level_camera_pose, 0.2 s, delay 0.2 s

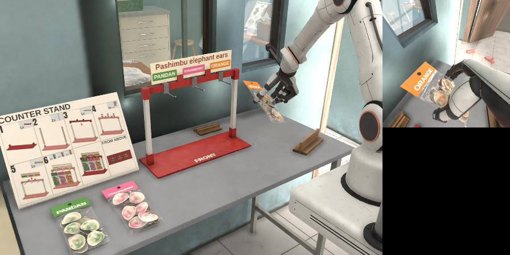R 321 573 1484, -53 82 21, 69 27 67, 108, tips 21 1 177, 33 131 178, 9 130 178, -14 61 79, -31 59 72. Base. Camera 722, 0 43 90, 100 1 0
R580643621447582521569527567108t500500500i500500500m500500500r500500500l500500500 B500500500

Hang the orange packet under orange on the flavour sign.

R578639611434568533563525573093t500517500i500493501m501491499r500500499l501500501
